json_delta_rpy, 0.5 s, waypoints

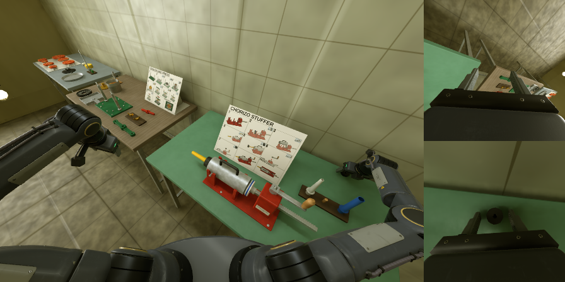R 468 -755 22, 39 -20 -90, -46 -89 -1, 62. L 436 393 292, 33 29 -90, 12 93 35, 72. Base. Head -2 46. Camera 53 -4 731, 69 -2 -72, -3 -100 0

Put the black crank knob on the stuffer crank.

{"right": {"position": {"x": 0.3, "y": -0.1, "z": 0.5}, "rotation": {"roll": 0.1, "pitch": 0.1, "yaw": 0.0}, "grip": 0.18}, "base": {"forward": -0.1, "left": -0.1, "turn_left": 0.0}}
